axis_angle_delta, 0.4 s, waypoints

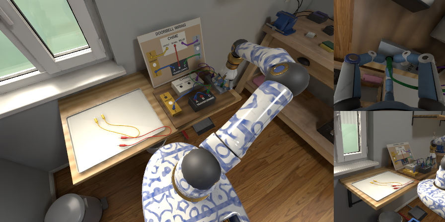R 454 -392 890, 2 1 -100, 100 1 2, 22, tips 0 -19 132, 16 9 132, -17 9 132. Base. Camera 6 126 1538, 51 -19 -84, -35 -94 0

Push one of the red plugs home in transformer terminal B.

position: 0.0 0.0 0.5; rotation: -0.94 -0.29 0.16 0.1; thumb: 0.0 0.0 -0.1; index: 0.1 0.0 0.0; middle: 0.0 0.0 0.0
base: 0.0 0.0 0.0
